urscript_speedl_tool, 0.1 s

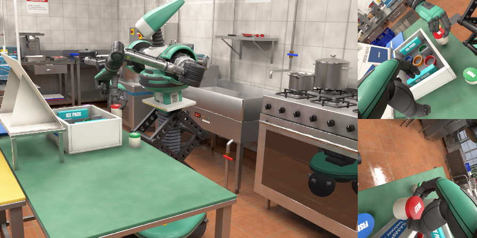R -290 396 1800, -13 95 -28, 90 -1 -44, 46, tips 15 15 125, 24 76 125, 6 75 125, -10 42 56, -22 42 51. L -277 303 1547, 1 100 0, 59 -1 -81, 70, tips 15 -4 125, 24 -89 126, 7 -89 126, -10 -41 66, -21 -39 60. Base. Camera 548, 1 24 97, 100 -3 0

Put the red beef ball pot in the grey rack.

speedl(in_tool([-0.128, -0.012, -0.159, 0.08, -0.01, -0.02]), a=5) # right
rq_move(173) # right
set_thumb([0.000, 0.000, 0.000]) # right
set_index([0.000, 0.000, 0.000]) # right
set_middle([0.000, 0.000, 0.000]) # right
set_ring([0.000, 0.000, 0.000]) # right
set_little([0.000, 0.000, 0.000]) # right
speedl(in_tool([0.000, 0.000, 0.000, 0.00, 0.00, 0.00]), a=5) # left
rq_move(70) # left
set_thumb([0.000, 0.000, 0.000]) # left
set_index([0.000, 0.000, 0.000]) # left
set_middle([0.000, 0.000, 0.000]) # left
set_ring([0.000, 0.000, 0.000]) # left
set_little([0.000, 0.000, 0.000]) # left
set_base([0.000, 0.000, 0.00])
